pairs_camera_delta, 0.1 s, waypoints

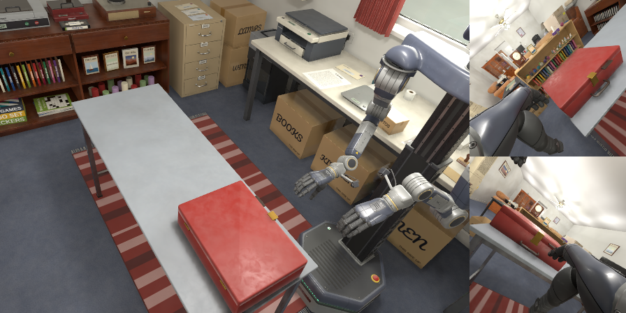R 302 167 1426, -61 74 29, -61 -21 -77, 96, tips 15 -12 123, 21 106 124, 4 107 125, -13 108 121, -28 105 102. L 384 230 1108, -33 73 60, 89 3 45, 80, tips 15 1 125, 21 -94 126, 4 -94 126, -13 -94 122, -28 -95 107. Base. Camera 1120, 13 -72 -68

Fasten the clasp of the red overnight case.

done
